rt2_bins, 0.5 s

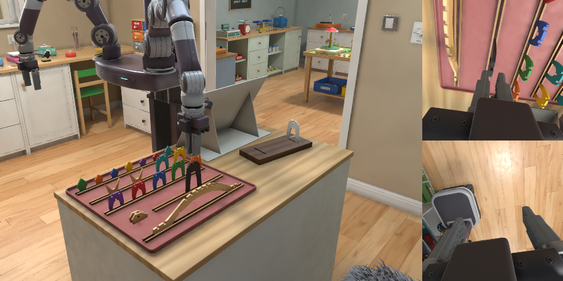R 323 -432 198, 0 0 -100, 0 -100 0, 94. L 261 581 150, 0 -1 -100, 1 -100 1, 14. Base. Camera 1031 1374 650, -67 -63 -39, -68 73 0

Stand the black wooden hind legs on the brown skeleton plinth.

0 128 128 128 128 128 128 0 129 128 119 128 128 128 218 128 128 128
